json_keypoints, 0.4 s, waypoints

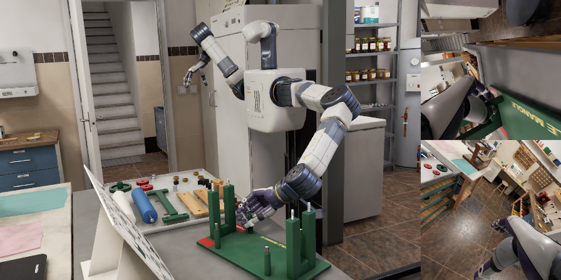R 201 -594 379, -1 0 -100, 100 0 -1, 96, tips 15 -12 123, 21 106 124, 4 106 125, -13 107 122, -28 104 102. L 480 582 38, 78 -15 -61, 31 94 16, 0, tips 15 -40 123, 20 -51 124, 4 -42 121, -12 -47 122, -28 -49 110. Base. Camera 913 1489 501, -34 -92 -20, -93 36 -6
{"right": {"points": [201.3, -594.0, 499.0, 142.6, -594.2, 379.3, 258.6, -594.2, 378.6], "thumb": [14.9, -12.0, 123.1], "index": [21.1, 105.6, 124.2], "middle": [3.9, 106.3, 125.3], "ring": [-12.6, 106.7, 121.6], "little": [-28.1, 104.4, 102.2]}, "left": {"points": [386.7, 600.5, 111.4, 483.0, 591.3, 39.8, 476.7, 572.6, 36.5], "thumb": [14.7, -39.7, 123.3], "index": [20.2, -51.3, 124.2], "middle": [4.0, -42.4, 121.2], "ring": [-12.5, -46.7, 121.8], "little": [-27.6, -49.4, 109.6]}, "base": [0.0, 0.0, 0.000]}

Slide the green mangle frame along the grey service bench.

{"right": {"points": [200.9, -595.8, 498.2, 142.3, -596.0, 378.5, 258.3, -596.0, 377.9]}, "left": {"points": [331.2, 615.0, 112.9, 425.3, 597.4, 39.8, 416.9, 579.0, 36.4], "thumb": [20.5, -78.4, 100.7], "index": [19.8, -31.8, 113.8], "middle": [5.0, -38.9, 118.9], "little": [-27.5, -49.3, 109.6]}, "base": [-0.1, 0.0, 0.000]}
